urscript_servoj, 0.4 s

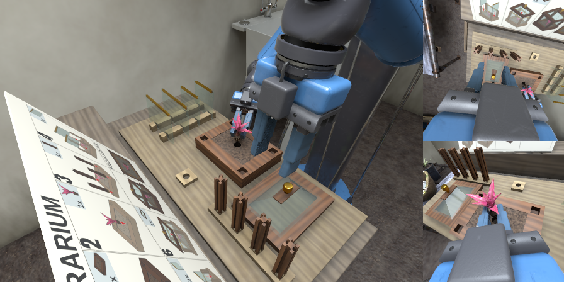R joints -6 -24 87 91 -19 -101, 409 -106 98, 80 42 -42, 46 -89 0, 19. L joints -11 25 93 -1 -110 8, 591 125 301, 15 0 -99, -4 -100 0, 42. Torso joints 831. Base. Camera 809 249 540, -48 -57 -67, -76 65 -2
servoj([-0.1071, -0.4249, 1.5252, 1.5911, -0.3361, -1.7553]) # right
rq_move(203) # right
servoj([-0.1853, 0.4446, 1.6216, -0.0241, -1.9190, 0.1334]) # left
rq_move(142) # left
set_torso([0.831])
set_base([0.000, 0.000, 0.0000])

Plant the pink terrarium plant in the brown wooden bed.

servoj([-0.1153, -0.4244, 1.5276, 1.5868, -0.3297, -1.7472]) # right
rq_move(255) # right
